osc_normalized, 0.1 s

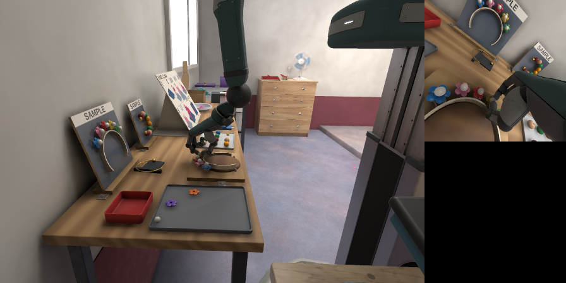R 495 -31 23, 2 1 -100, 99 -13 2, 0, tips 18 35 106, 19 56 108, 7 45 63. Base. Camera 340 659 327, 15 -93 -34, -99 -17 1

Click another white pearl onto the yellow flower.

[0.000, 0.000, 0.000, 0.000, 0.000, 0.000, 0.91, -0.001, -0.016, 0.001, -0.004, 0.013, 0.002, 0.000, 0.000, 0.000, 0.000, 0.000, 0.000]
